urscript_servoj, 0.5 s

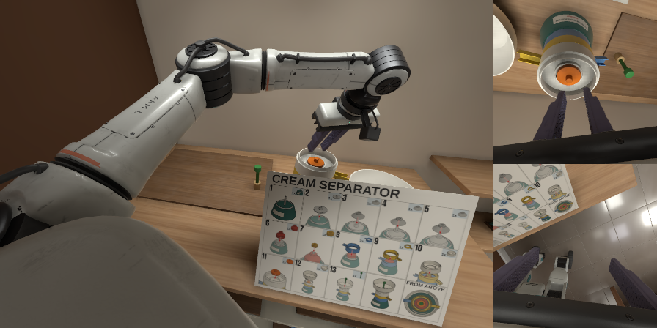R joints 107 44 -79 108 -70 108 -112, 397 -188 293, -1 0 -100, 0 -100 0, 128. L joints 108 22 -102 73 79 -95 -80, 618 223 245, 30 38 -88, -79 61 0, 32. Torso joints 396. Base. Head 43 38. Camera 133 59 538, 57 54 -61, 69 -73 0
servoj([1.8670, 0.7671, -1.3702, 1.8763, -1.2247, 1.8905, -1.9548]) # right
rq_move(0) # right
servoj([1.8793, 0.3888, -1.7774, 1.2782, 1.3763, -1.6647, -1.3938]) # left
rq_move(192) # left
set_torso([0.396])
set_base([0.000, 0.000, 0.0000])
set_head([0.7577, 0.6593])

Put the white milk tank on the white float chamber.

servoj([1.8662, 0.7672, -1.3705, 1.8772, -1.2250, 1.8893, -1.9543]) # right
servoj([1.8608, 0.3417, -1.7137, 0.9107, 1.5727, -1.8359, -1.0791]) # left
set_base([0.000, 0.000, 0.0003])
set_head([0.7564, 0.6586])
